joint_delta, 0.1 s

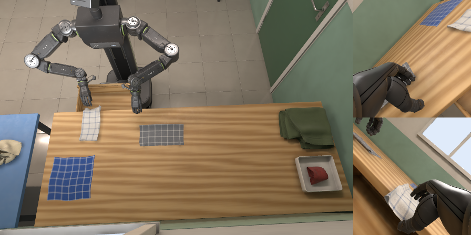R joints 57 58 -99 134 -21 -67 95, 458 -130 814, 52 11 -85, 83 18 53, 60, tips 13 3 104, 18 75 105, 4 75 105, -10 76 102, -24 77 91. L joints 81 55 -89 113 50 -67 63, 546 194 872, 0 0 -100, -100 5 0, 44, tips 13 -11 104, 18 -68 105, 3 -67 105, -10 -68 102, -23 -69 92. Torso joints 640. Base. Camera 1181 428 2217, -38 2 -92, 5 100 0

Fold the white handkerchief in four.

R452448503440413448543502t500500500i500501500m500500500r500500500l500500499 L500500500500500500500501t500500500i500500500m500500500r500500500l500501500 B500500500
